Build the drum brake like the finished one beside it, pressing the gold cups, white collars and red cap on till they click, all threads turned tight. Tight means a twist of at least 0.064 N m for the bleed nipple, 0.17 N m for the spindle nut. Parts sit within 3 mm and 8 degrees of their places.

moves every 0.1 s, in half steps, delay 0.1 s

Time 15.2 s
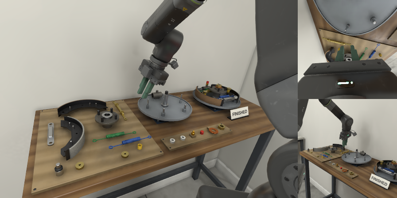C526 R497573399471595508565526429020e539450334

R431498382536486469500
R429498381534486469500
R429498381532486466500
R428498383532486466500
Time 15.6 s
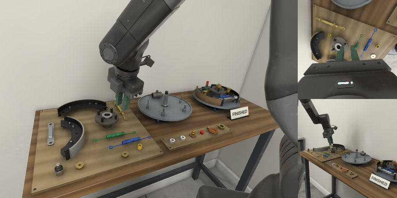C526 R479573369497594534581523446020e528447314

R428500385532488466500
R430500385532488466500
R430508385531488464500
R433522388527490463500
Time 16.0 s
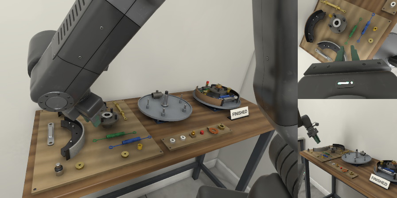C526 R465574347514583554589513457020e511454298

R442542405522492468500
R457554427516494475500
R477546458509496486500
R491528484503498495500
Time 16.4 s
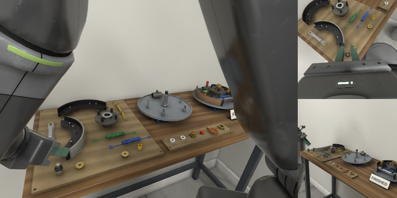C526 R454584330526571566593500462020e493469285

R500512498
hold
hold
hold
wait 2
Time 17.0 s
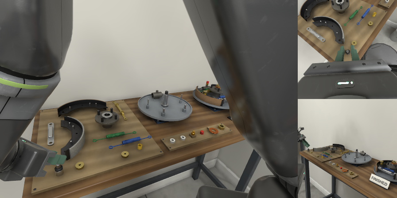C526 R454585329526571565593500462020e492470284

R502500502
R501500504
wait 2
R502498500
R502500500
R502512500
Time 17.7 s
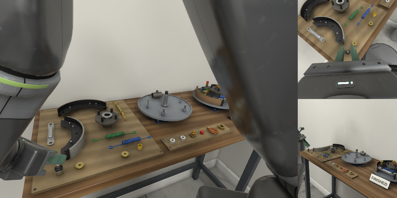C526 R454585330526571565593500462020e492470284

R502524500
R502522500
R502512500
R504504501
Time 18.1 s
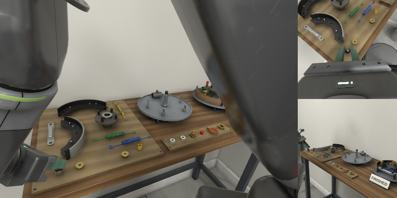C526 R454590330526571565593500462020e490473284

hold
hold
R502500502500500500480
hold
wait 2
